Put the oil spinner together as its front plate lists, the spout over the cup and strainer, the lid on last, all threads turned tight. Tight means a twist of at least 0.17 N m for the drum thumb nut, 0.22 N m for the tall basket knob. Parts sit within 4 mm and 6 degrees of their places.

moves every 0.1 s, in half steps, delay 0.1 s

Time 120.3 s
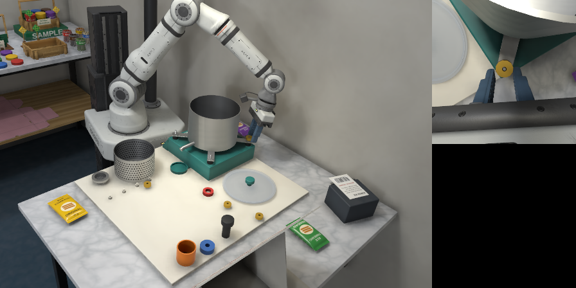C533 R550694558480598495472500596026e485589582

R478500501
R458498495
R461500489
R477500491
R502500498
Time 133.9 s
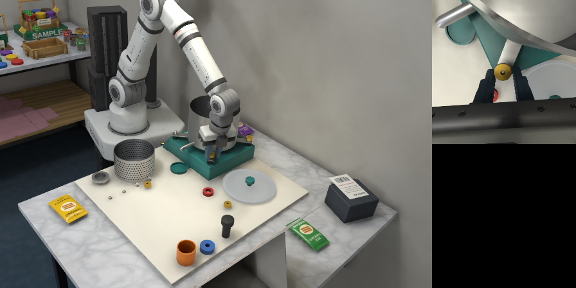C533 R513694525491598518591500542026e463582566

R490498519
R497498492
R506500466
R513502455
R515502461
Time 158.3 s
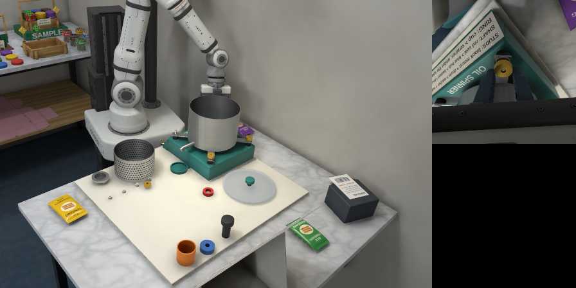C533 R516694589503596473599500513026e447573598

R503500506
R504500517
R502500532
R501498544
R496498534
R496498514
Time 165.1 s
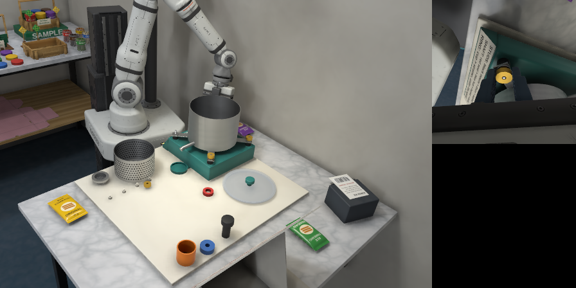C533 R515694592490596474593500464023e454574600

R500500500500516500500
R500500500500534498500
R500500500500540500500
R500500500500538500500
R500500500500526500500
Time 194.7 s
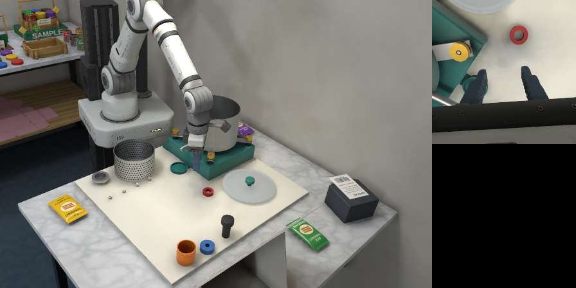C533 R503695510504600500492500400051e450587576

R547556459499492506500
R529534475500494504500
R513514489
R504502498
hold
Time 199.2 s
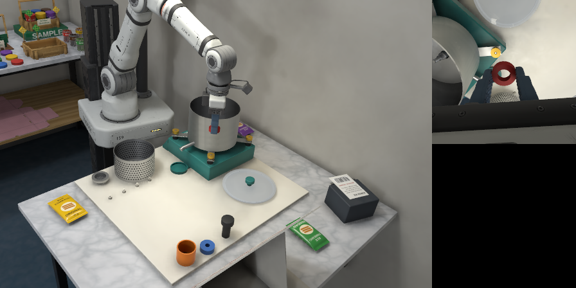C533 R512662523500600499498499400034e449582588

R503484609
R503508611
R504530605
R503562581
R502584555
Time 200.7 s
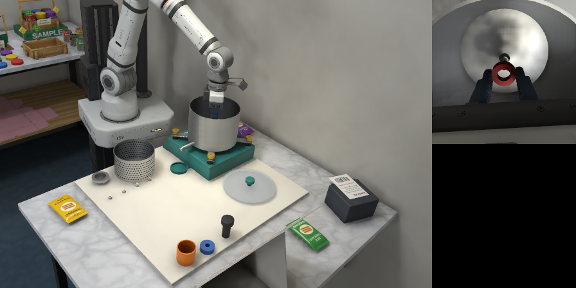C533 R514680559500600500498500400034e444577602

R500560498
R500552500
R498536502
R500520500
R500508500
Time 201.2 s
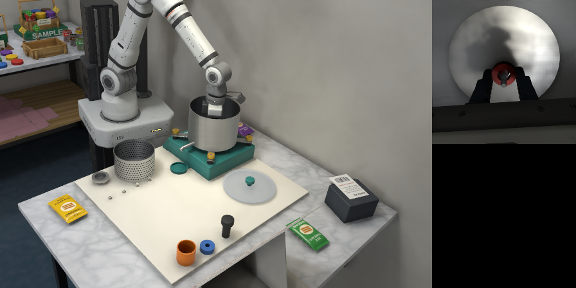C533 R513692559500600500498500400034e450579599

R500504500
hold
hold
R500508500
R500514500
R500516500
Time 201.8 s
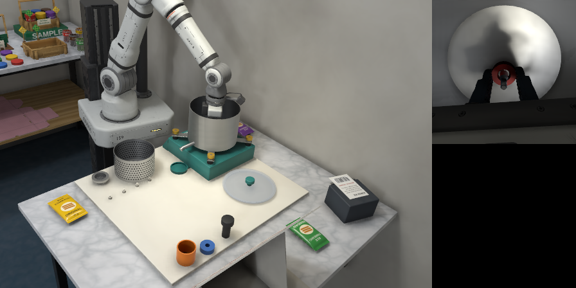C533 R513693559500600500498500400034e450579599

R500512500
R500508500
hold
hold
R500500500
hold
hold
hold
R500500500500500500510
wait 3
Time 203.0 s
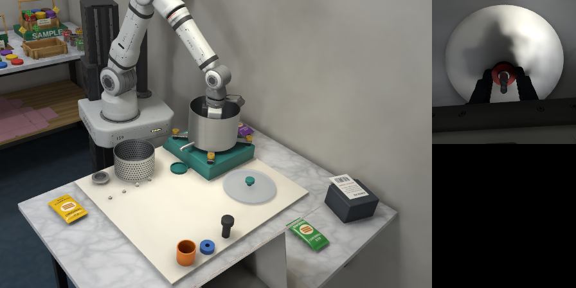C533 R513695559500600500498500400034e451580598

hold
hold
R500492500
R500476500
R500452500
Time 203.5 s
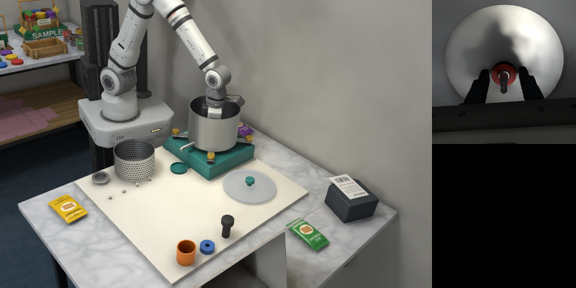C533 R513694559500600500498500400044e451579598

R500426500
R500404500
R500392500
R501392488
R500402466
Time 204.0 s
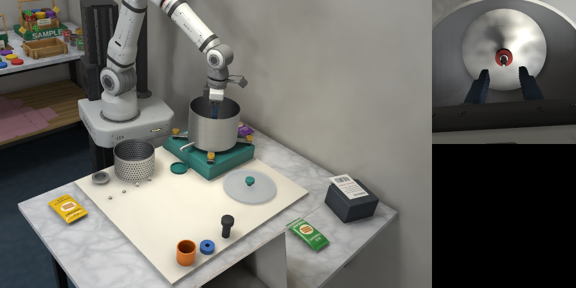C533 R513674559500600500498500400044e442576604

R499420439
R498450413
R498478395
R499496387
R499506389
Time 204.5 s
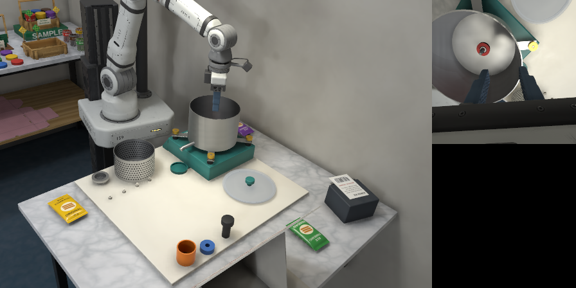C533 R513656541500600500498500400044e443577599

R499516391
R499526391
R498534393
R498542395
R498548399
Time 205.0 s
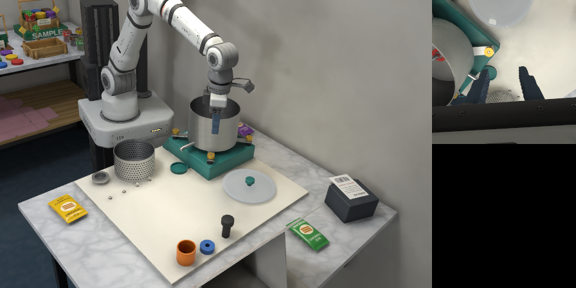C533 R513661512500600501498501400044e452586581

R497554401
R497558405
R498562409
R498566411
R498564417
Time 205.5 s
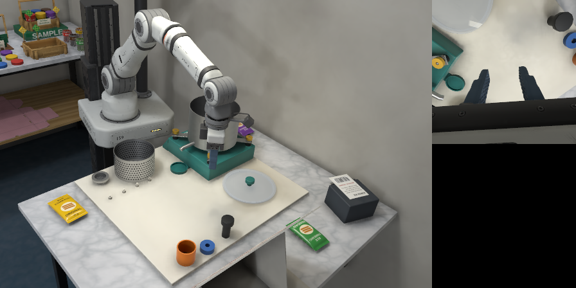C533 R512675487500600501498501400044e459601561

R498554433
R499538454
R501518478
hold
hold
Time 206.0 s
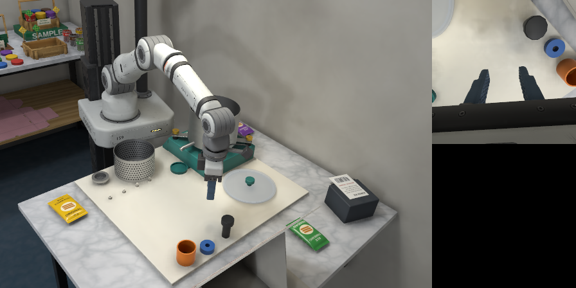C533 R512687471500600500498500400044e463616549

hold
B502500500
B509500500
B520500500
B529500500
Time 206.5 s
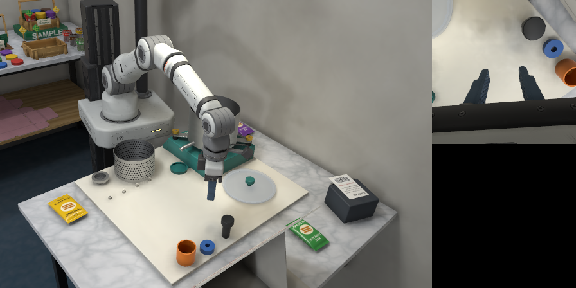C533 R512687470500600500498500400044e463615548

B533500500
B532500500
B526500500
B517500500
hold
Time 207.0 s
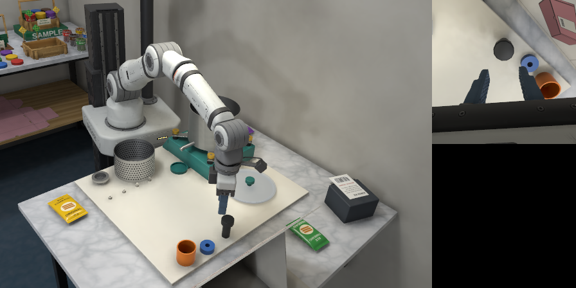C533 R520688456500600500498500400044e471615534

hold
hold
hold
hold
hold
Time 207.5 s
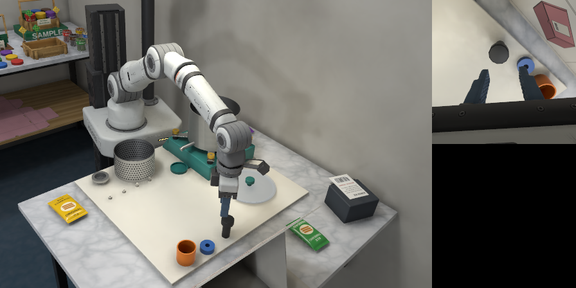C533 R521688455500600500498500400044e472615533

R489516487500498500513
R477536471500496500500
R465558456500494500500
R460566449500492500500
R463558453500494500500
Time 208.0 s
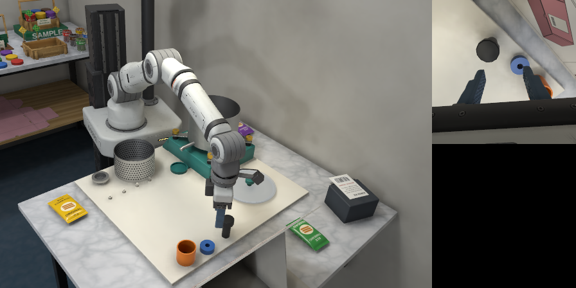C533 R517694450500600500501500400057e471620529

R472544465500496500500
R486522482
hold
hold
hold
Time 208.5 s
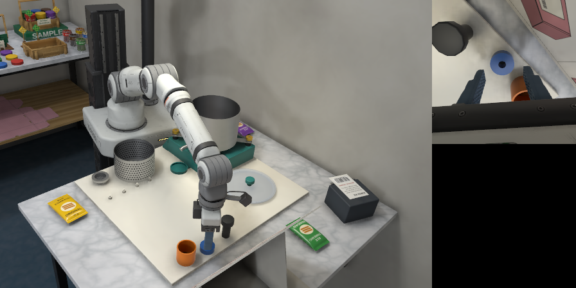C533 R511704442500600500504500400057e469627523

hold
hold
hold
R500500498
hold
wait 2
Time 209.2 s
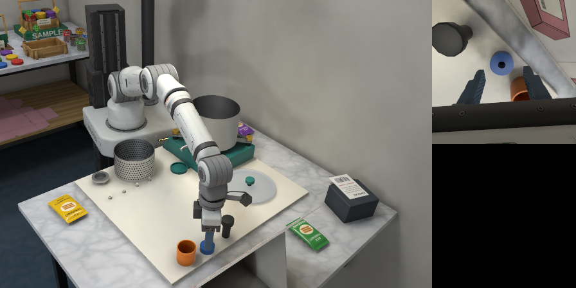C533 R511704442500600500504500400057e469628523

R502520504
R503542506
R503548506
R502538502
R500522502
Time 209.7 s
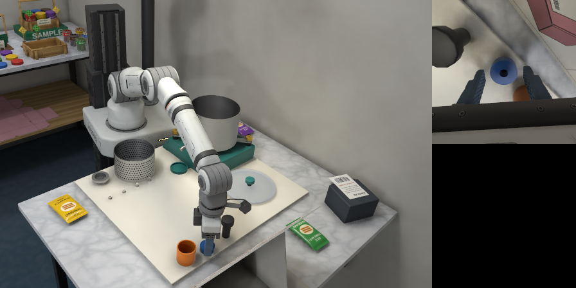C533 R511712443499600500504500400057e470629522

hold
hold
hold
R500498500500500500479
hold
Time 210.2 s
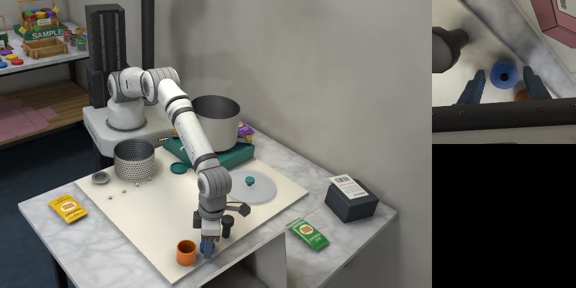C533 R511714443499600500504500400057e470630522

hold
hold
hold
hold
R500500500500500500495
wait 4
R499476510
R499450522
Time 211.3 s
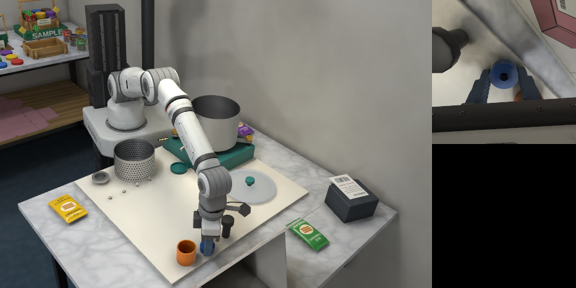C533 R511714443499600500504500400040e470630522

R501428546
R502426569500498500500
R501426583
R500428587
R502430587
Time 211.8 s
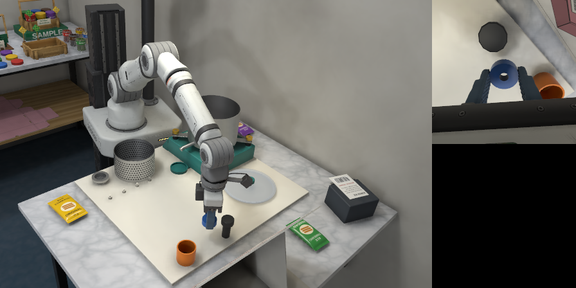C533 R512697456500600499505499400040e467611534

R502432587
R502434587
R502436589
R502438591
R501442593
